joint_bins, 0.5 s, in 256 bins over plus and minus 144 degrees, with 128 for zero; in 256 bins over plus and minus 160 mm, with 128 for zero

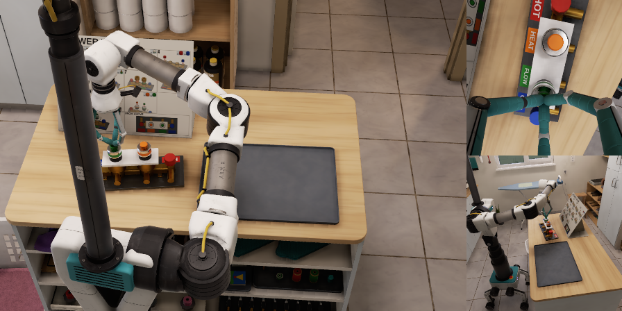R joints 103 0 -84 70 -83 98 74, 504 177 146, 0 1 -100, -100 4 0, 0, tips 0 -7 196, 5 3 196, -5 2 196. Torso joints 302. Base. Camera -690 -415 1495, 66 14 -74, 21 -98 1

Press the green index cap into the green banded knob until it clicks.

127 128 128 128 128 127 128 1 128 119 133 139 135 135 116 134 136 128 128 128 128
